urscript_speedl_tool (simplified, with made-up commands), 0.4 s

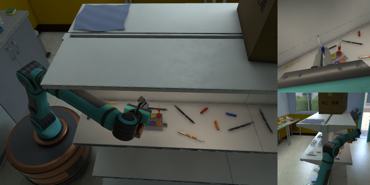R -1 772 610, 34 48 81, 92 0 -38, 8. Base. Camera 923, -3 74 67, 100 4 0

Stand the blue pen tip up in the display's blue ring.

speedl(in_tool([-0.039, 0.001, 0.023, 0.02, 0.00, -0.01]), a=5)
rq_move(242)
set_base([0.000, 0.000, 0.000])
